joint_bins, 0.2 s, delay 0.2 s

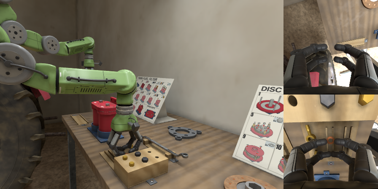R joints 4 -11 36 61 147 105 -37, 458 -223 814, 0 0 -100, -100 0 0, 15, tips 18 -15 131, 18 15 131, -18 6 130, -18 -6 130. L joints 30 15 54 38 51 -136 97, 529 458 1032, 0 0 -100, -24 -97 0, 15, tips 19 15 131, 18 -16 131, -18 -15 131, -18 16 131. Torso joints 834. Base. Camera 195 -734 1109, 54 83 -14, 84 -54 2

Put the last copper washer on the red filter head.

124 119 146 140 112 158 140 0 128 128 128 128 128 128 128 128 128 128 128 128 128 128 128 128 128 128 128 31 128 128 128 128 128 128 128 128 128 128 128 128 128 128 128 128
